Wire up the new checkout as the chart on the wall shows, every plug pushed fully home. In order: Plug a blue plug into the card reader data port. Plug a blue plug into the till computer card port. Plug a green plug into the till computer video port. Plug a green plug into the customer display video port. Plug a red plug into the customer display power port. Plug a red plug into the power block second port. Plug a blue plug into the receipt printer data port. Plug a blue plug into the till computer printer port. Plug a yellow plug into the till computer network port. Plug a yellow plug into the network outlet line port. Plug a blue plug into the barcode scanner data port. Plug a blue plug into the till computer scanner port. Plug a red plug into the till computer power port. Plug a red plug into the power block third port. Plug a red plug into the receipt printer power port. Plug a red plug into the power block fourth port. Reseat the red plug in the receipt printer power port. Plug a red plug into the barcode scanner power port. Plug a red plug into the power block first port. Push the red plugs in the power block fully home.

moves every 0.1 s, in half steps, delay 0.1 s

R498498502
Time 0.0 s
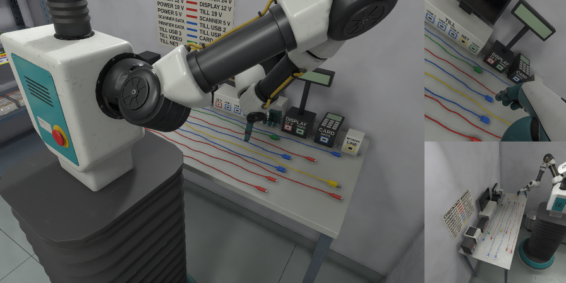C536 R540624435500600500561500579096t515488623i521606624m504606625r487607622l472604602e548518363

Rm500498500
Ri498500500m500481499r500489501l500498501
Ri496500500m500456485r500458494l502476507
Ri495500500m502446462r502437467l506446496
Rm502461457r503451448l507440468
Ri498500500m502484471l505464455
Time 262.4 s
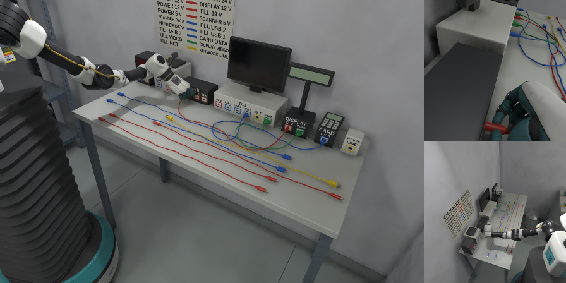C536 R478671574526591533578501437000t515535606i519555608m507545562r490543556l478542551e396618511

R501500508
R501496508
R503492509
R503490509
R503492509
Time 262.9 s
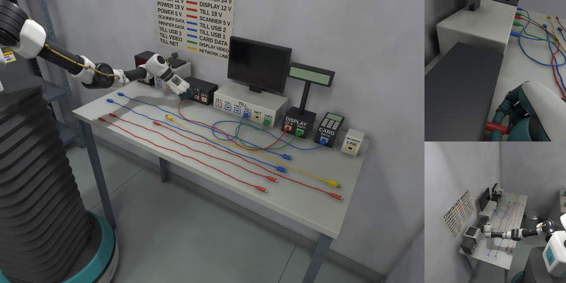C536 R478671574526591533578501437000t515535606i519555608m507545562r490543556l478542551e396618511

R503494509502500498500
hold
hold
R500494502
R496496497t505515492i503486491
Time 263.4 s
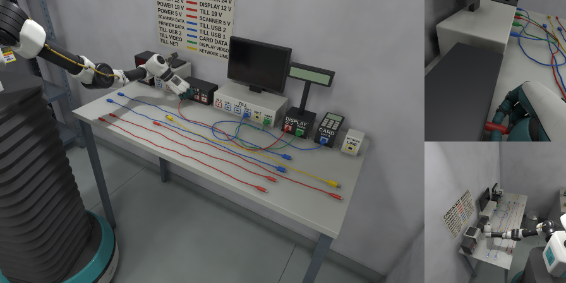C536 R478671574526590534578501437000t515535606i519555608m507545562r490543556l478542551e396618511

R495496495t502505498i501495498
Rt499499500i500501500
Rt499496501i500503500
Rt499495501i499505500
Rt501492500i499509499m500499505r500498504l500500503
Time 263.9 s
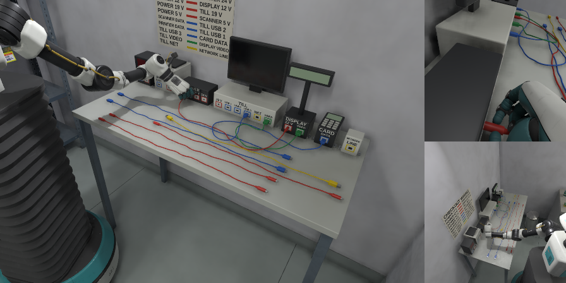C536 R478671574526590534578501437006t515531607i519558608m507545562r490543556l478542551e396619509

Rt502497499m500498507l500499503
Rt502501499i499504499m500498508r500498507l501498506
Rm500500506r500500504l500499503
Ri500499500m500501504r500500504l500500503
R498492498l500500502
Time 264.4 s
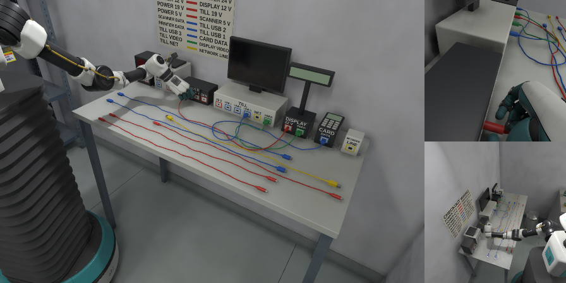C536 R478671574526590534578501437010t517529606i517565607m507543572r490541563l478540557e396619509

R495476493t501500500m500500502r500500502
R488458488500498500500t500495500i499504500r500500502
R473450483500490500500l501500501
R456452482500480500500r500499501
R443462488502470500500l501499501
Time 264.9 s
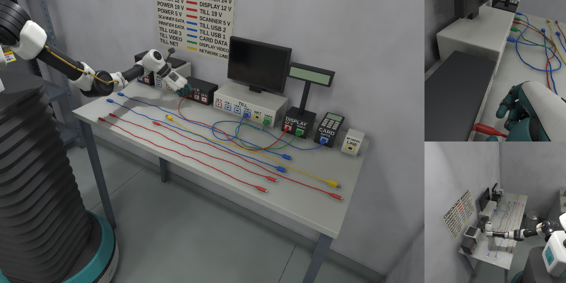C536 R473662571524590536582501443016t517525606i517569608m507543574r490541566l479540559e396625501

R440472497502464500500i500501500
R459486501502476500500
R484494501
R498496502500498500500
hold
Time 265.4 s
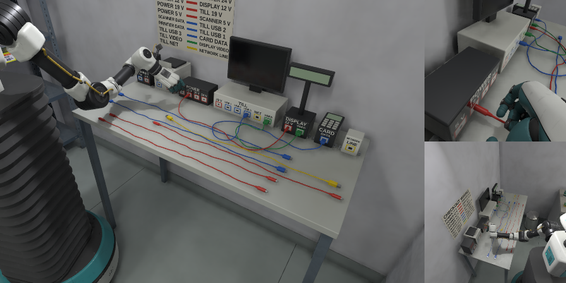C536 R464659571518590540590501457017t517525606i517569608m507543575r490540566l479539560e394629493

R498496500
Rt500499501i499501502
Rt501494509i498508511
Rt502481517i498521517
Rt499473516i499528513
Rt498471506i501522504
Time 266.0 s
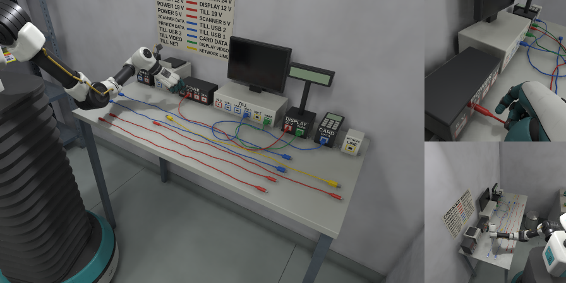C536 R464659571517590540590501457047t518506624i514593625m507543575r490540566l479539560e394629493

Ri501512499
Rt498492498i500505498
hold
Rt499499500i500504499
hold
hold
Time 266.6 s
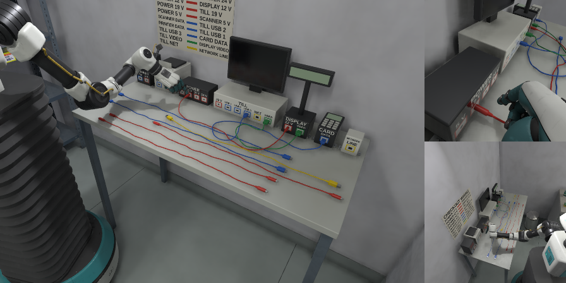C536 R465659571517590540590501457071t515488623i515604624m507543575r490540566l479539560e394629493

hold
R474490499502484500500t500512502i500489502
R449484501502468500500i500483502
R433484500502460500500t500513501i500485501
R433486502502460500500t500510500i500489500
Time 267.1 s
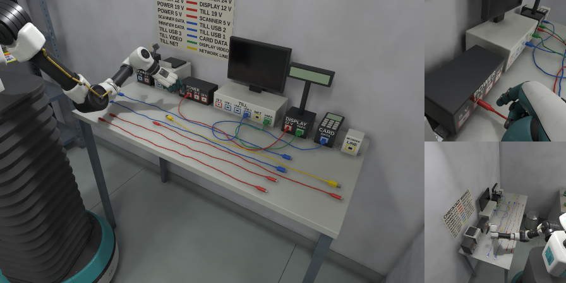C536 R460658572513590542594502467057t515497625i515595626m507543575r490540566l479539560e394631488

R434492505502460500500t500508500i500490500
R436494505502460500500t500509500i500489500
R434496505504460501500t500509500i500489500
R434498505504460501500t500508500i500489500
R432498504502460500500t500508500i500494500
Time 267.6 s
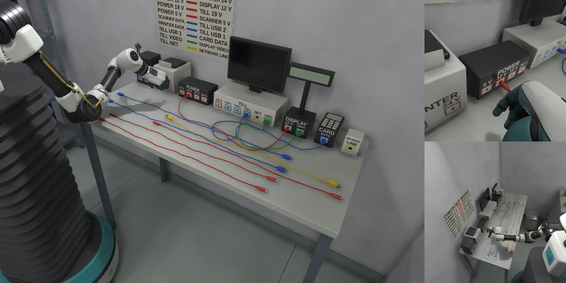C536 R443656573498589546600502502033t515512625i515576626m507543575r490540566l479539560e390635478

R434496505502460500500t500509499i500496499
R434496507502460500500t500501499i500495499
R434498507502460500500t501509498i501487497m500500498r500500498l500501498
R434500507502460500500t500502500i500499500m499500500r500501500l500501500
R434500507504460501500t501511498i501494498m500500498r500500499l500500499
